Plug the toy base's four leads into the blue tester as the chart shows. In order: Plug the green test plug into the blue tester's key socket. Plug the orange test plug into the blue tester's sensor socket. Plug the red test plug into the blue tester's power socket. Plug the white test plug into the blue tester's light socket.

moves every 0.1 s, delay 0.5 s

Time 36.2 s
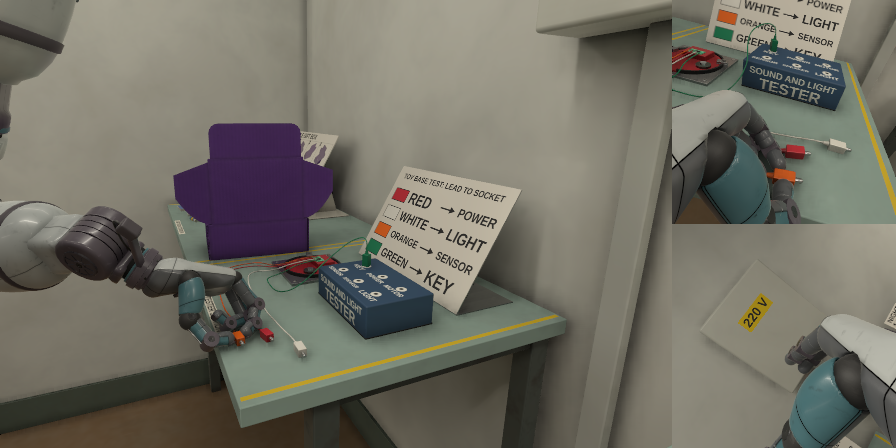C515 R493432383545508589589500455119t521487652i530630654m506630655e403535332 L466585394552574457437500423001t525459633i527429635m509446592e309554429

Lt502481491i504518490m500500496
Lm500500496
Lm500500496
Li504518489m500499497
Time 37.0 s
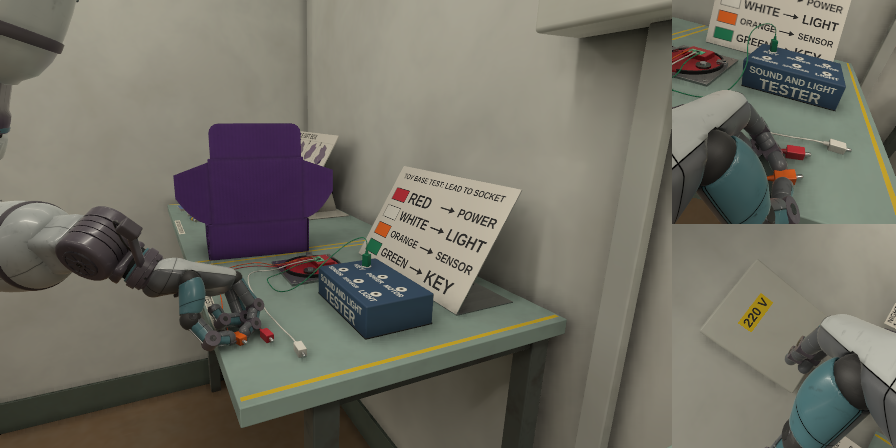C515 R493432383545508589589500455119t521487652i530630654m506630655e403535332 L466585394552574457437500423000t525458633i527430636m509446581e309554429

L516463513524515502500t500490495i501510494e534478545
L518468514529519503500t501490495e539472548
L521469516531521502500e540467548
L521474518532521503500t502488494i503512493m500500501e539464544
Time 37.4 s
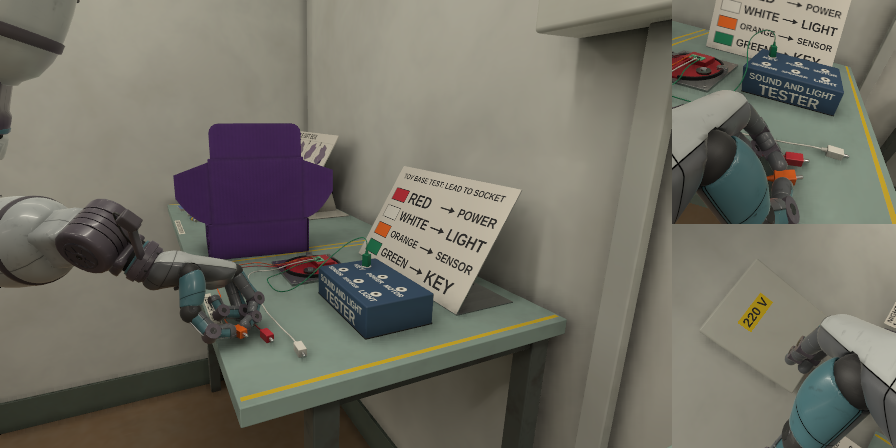C515 R493431383545508589589500455119t521487652i530630654m506630655e403535332 L467579395552575459436502423000t525458633i527430636m509445579e312552432

L523476520532521503500t502486493i503514492e537463540
L524478521532521502500t502484492i503516490e535462536
L524484522532521502500t501483491i502517489e531462532
L525486523531521503500t502482490i503518489
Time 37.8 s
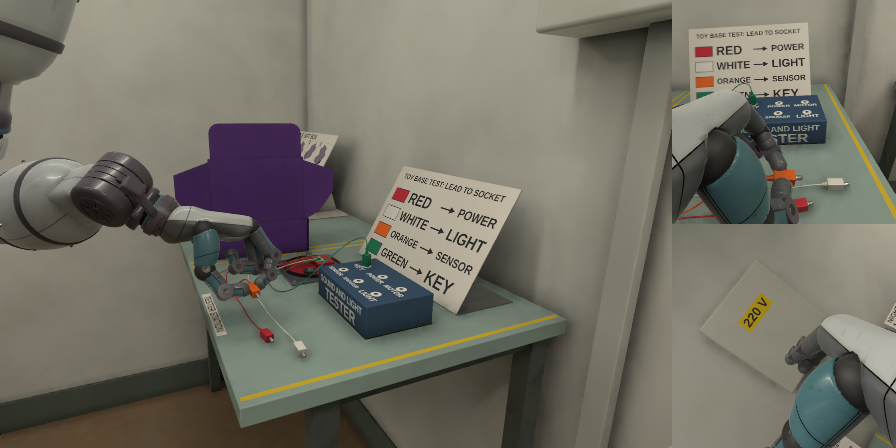C515 R493431383545508589589500455119t521487652i530630654m506630655e403535333 L473564401542588479420525446000t524458633i527430636m509444577e328541452

L525489523531521503500
R500501500 L523495522531521502500
L522498522531521502500
L521501521531520502500e519469516
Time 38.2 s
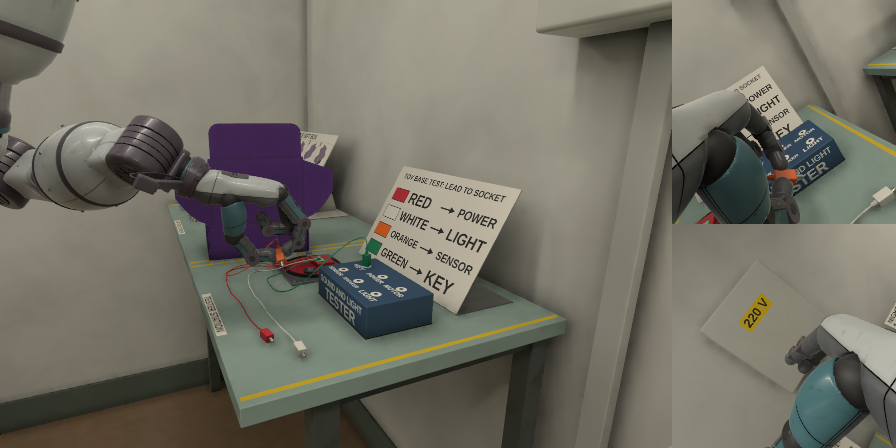C515 R493432383545508589589500455119t521487652i530630654m506630655e403535332 L483554411538592513409539490000t525458633i528430635m509444578e344525467

L522510523524516502500
L524518525516511502500
L519523520508506501500
L512525513
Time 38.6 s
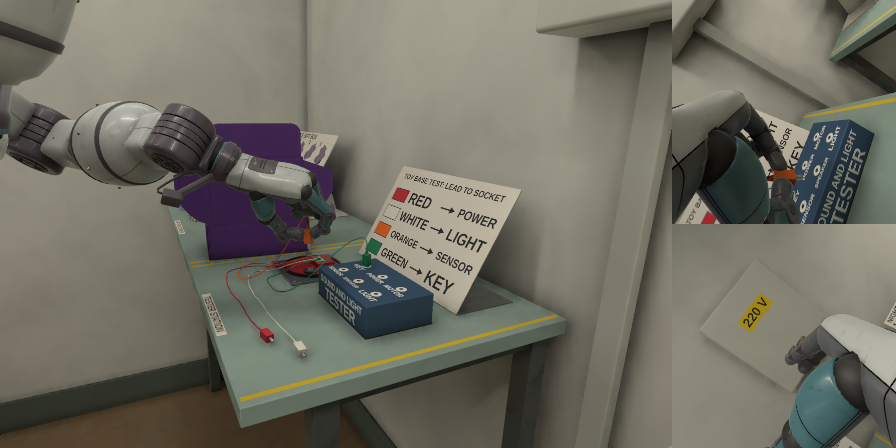C515 R493432383545508589589500455119t521487652i530630654m506630655e403535332 L494550423544579543411529536000t524458633i527430636m509444578e354511476

L505523506
L501516502
L500508500t502482491i504517489
Lt501486494i503514492
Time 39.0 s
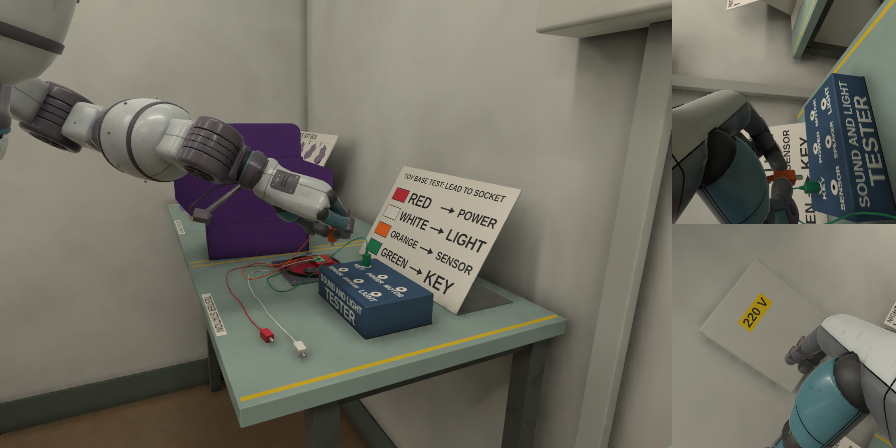C515 R493432383545508589589500455119t521487652i530630654m506630655e403535333 L505554434552563557421510561000t524458633i527430636m509444578e360505478

Lt501491495i502510494m500499499
Lt501492496i502509495m500500499
hold
L500502499499500497500m500500501
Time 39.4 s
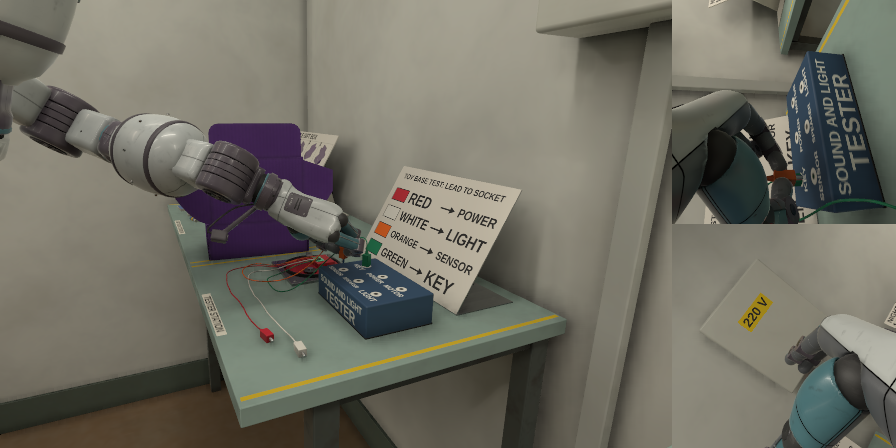C515 R493431383545508589589500455119t521487652i530630654m506630655e403535333 L507563436553563557422510561000t524458633i527430636m509444578e360508475

L499503500498500494500
L499505500498500495500t501490495i502510494m500500501
L500504500t500492496i501509495
L500505500
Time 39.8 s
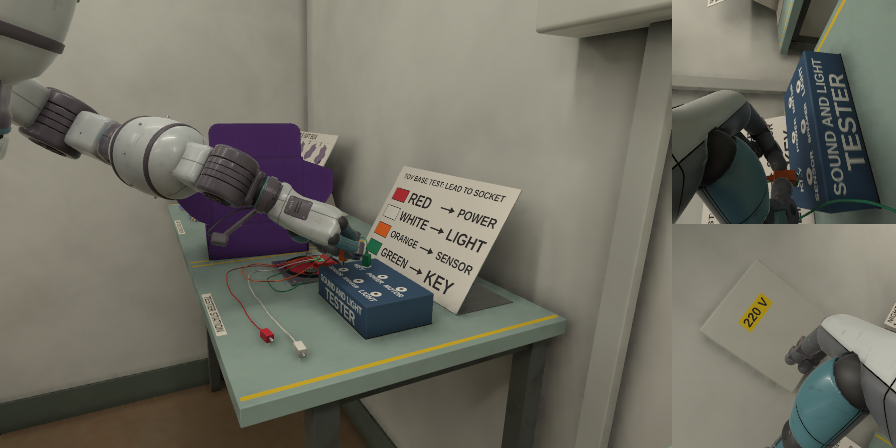C515 R493432383545508589589500455119t521487652i530630654m506630655e403535333 L507563436553563557422510561001t524458633i527430636m509444577e360508475

L500506500
L500505500
L500505500t501490496i502510495
L500505501t502488495i502512493
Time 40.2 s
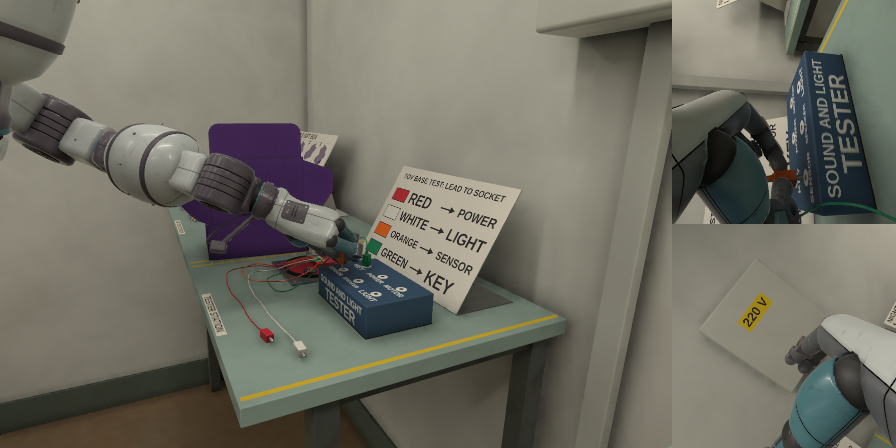C515 R493432383545508589589500455119t521487652i530630654m506630655e403535333 L507565436556562555423517561001t525458633i528430635m509444578e357512474

L500505501t503486494i503514492
L500505501t503484493i503515491
L500506501t503482492i503517490
L500507500t504482491i502517489
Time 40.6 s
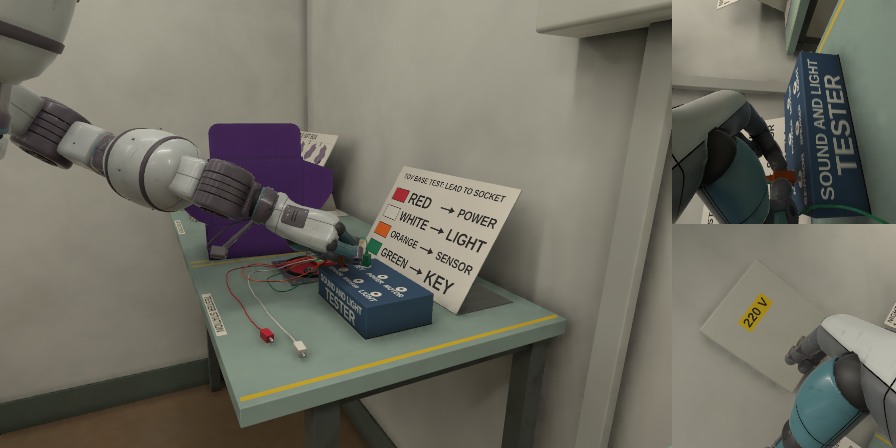C515 R493432383545508589589500455119t521487652i530630654m506630655e403535333 L507566436557561555423517561001t523458633i527430635m509444578e356513473

L501508500i500517489
L501508501
L501508502
L501508502
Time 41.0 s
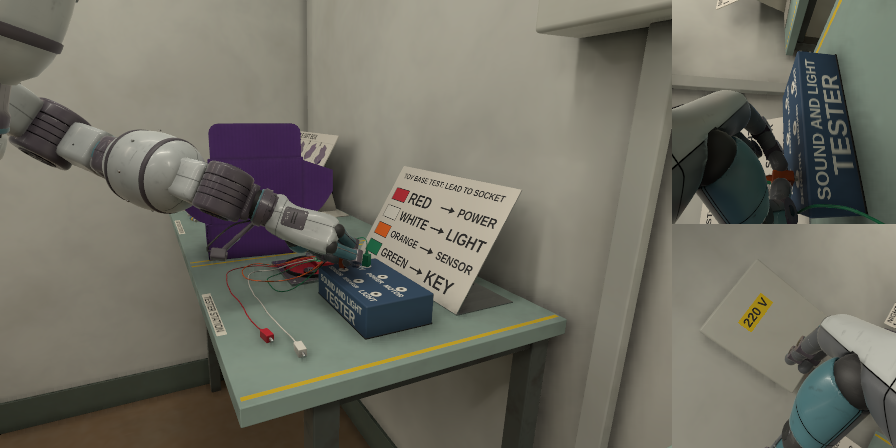C515 R493432383545508589589500455119t521487652i530630654m506630655e403535332 L507567436557561555423517561000t523457632i531430635m509444578e356513473

L501509501
hold
hold
hold
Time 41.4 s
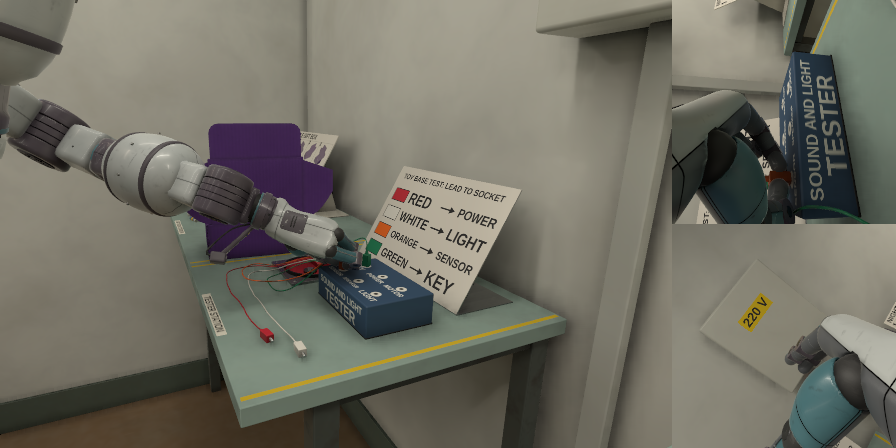C515 R493432383545508589589500455119t521487652i530630654m506630655e403535332 L507569435557561555423517561000t521458632i527430635m509444578e356514472

hold
L500504500t506482492i504517490m500500501e501498501
L500502499t505489496i502509494m500501505
L500501499t504500499i500497498m500500507
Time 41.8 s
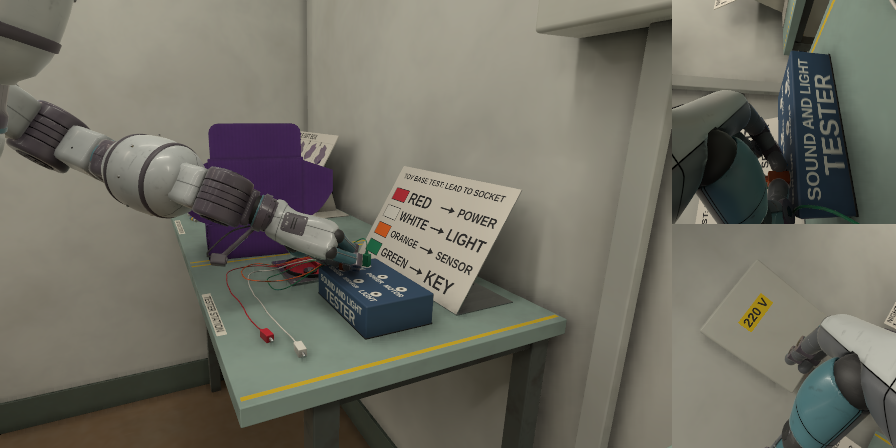C515 R493432383545508589589500455119t521487652i530630654m506630655e403535332 L507569436557561555423517561000t521458632i527430635m509444578e356515472

Lt504505501i499491500m500502510
Li499491500m500500508
Lt502505502m500500506
L499500499t502503501i500499500m500500504
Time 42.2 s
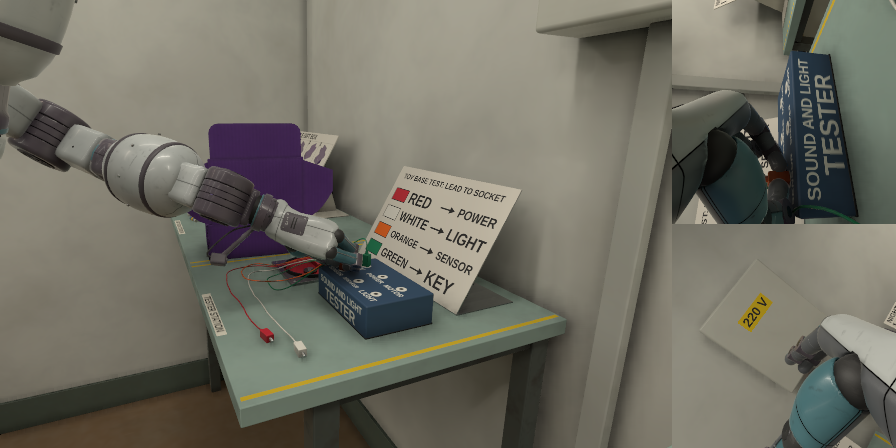C515 R493432383545508589589500455119t521487652i530630654m506630655e403535332 L507569435557562555423517561000t521458632i527430636m509444580e357514472

L493495494t502506501i499498500
L485489487499499500500t502510502i499495500
L478483479495497500500t501510501i499491500
L474481474490495500500t500509501i499490500
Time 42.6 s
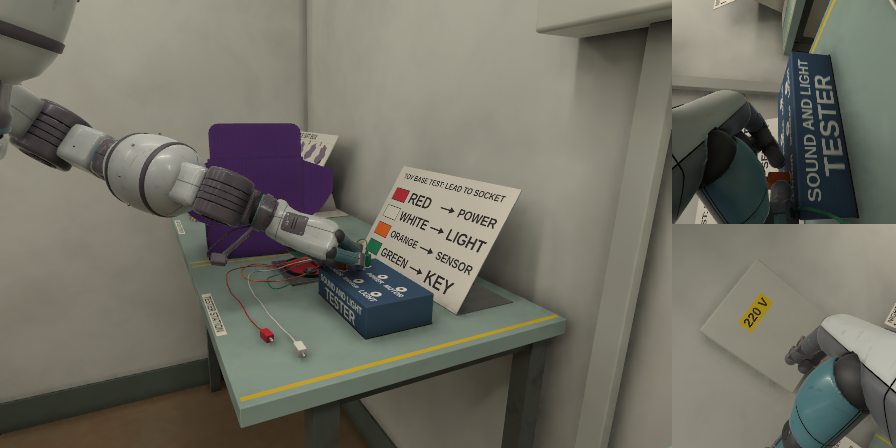C515 R493431383545508589589500455119t521487652i530630654m506630655e403535333 L507569435557561555423517561008t523461633i526421635m509445591e357514472

L475485475482490501500t499504499
L479490481474485501500e485513494
L481494483469484501500
L482496484468484501500
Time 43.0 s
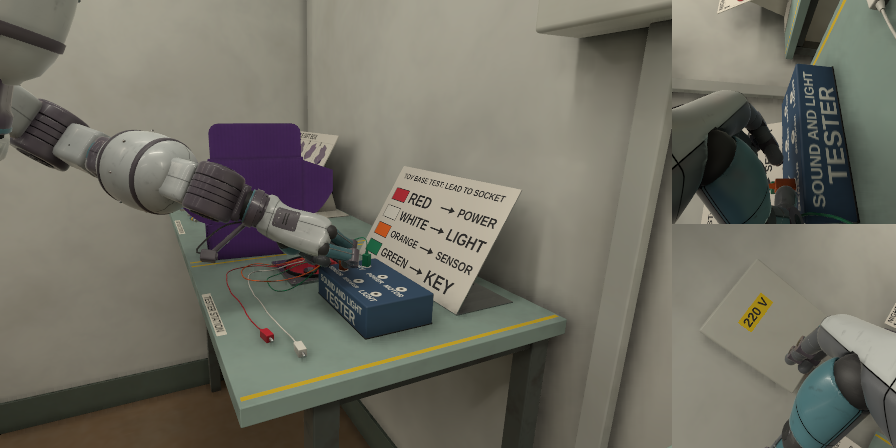C515 R493431383545508589589500455119t521487652i530630654m506630655e403535333 L501564430556563554421519559020t525471635i525415635m509446593e353514474

L481500484469483501500
L482501485470483501500
L483504487470483501500e479522484
L483506487469483501500
